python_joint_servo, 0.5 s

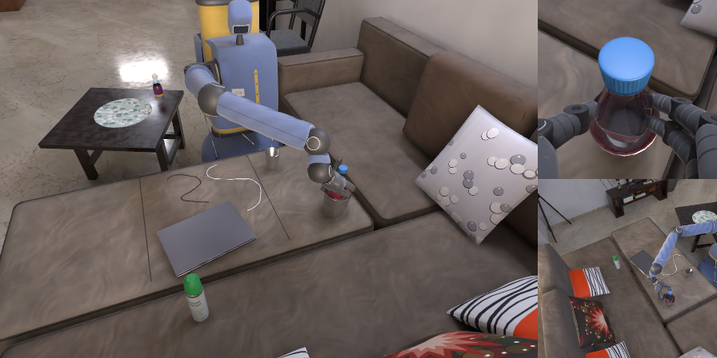R joints 108 7 -112 51 -65 67 120, 923 131 138, -33 59 -74, 87 49 -1, 62, tips 0 -47 177, 15 39 178, -15 36 178. Torso joints 103. Camera 1680 -454 1018, -68 26 -68, 35 94 1
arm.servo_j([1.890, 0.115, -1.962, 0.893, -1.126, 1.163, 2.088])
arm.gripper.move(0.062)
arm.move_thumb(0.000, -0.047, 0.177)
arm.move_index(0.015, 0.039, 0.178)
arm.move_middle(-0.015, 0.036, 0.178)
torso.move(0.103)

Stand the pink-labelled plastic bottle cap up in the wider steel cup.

arm.servo_j([1.889, 0.114, -1.963, 0.892, -1.127, 1.163, 2.087])
arm.gripper.move(0.070)
arm.move_thumb(0.000, -0.052, 0.177)
arm.move_index(0.015, 0.044, 0.178)
arm.move_middle(-0.015, 0.041, 0.178)
